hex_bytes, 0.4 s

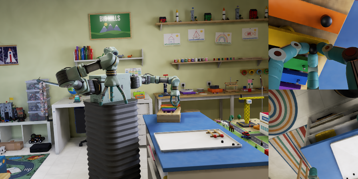R -135 226 1444, 0 100 0, 77 0 64, 142, tips 0 -82 147, 71 41 147, -71 41 147. L 379 438 2396, 0 100 1, 83 0 55, 11, tips 0 15 146, 12 -8 147, -9 -6 146. Base. Camera 557, -1 11 99, 100 5 0

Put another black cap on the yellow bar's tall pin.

800800800800800800000800800800800800800800800800800800800800800800DA680086B8068697CA80E78C7CA807800800800
